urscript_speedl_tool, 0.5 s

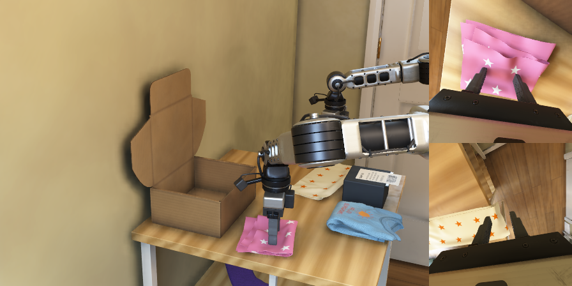R 392 587 1626, 0 100 0, 55 0 83, 40. L 144 636 1114, 1 100 0, 21 0 98, 58. Base. Camera 652, 0 34 94, 100 0 0

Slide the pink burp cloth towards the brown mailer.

speedl(in_tool([0.000, 0.000, 0.000, 0.00, 0.00, 0.00]), a=5) # right
rq_move(162) # right
speedl(in_tool([0.009, -0.063, 0.000, 0.00, 0.00, 0.34]), a=5) # left
rq_move(120) # left
set_base([0.000, 0.000, 0.000])
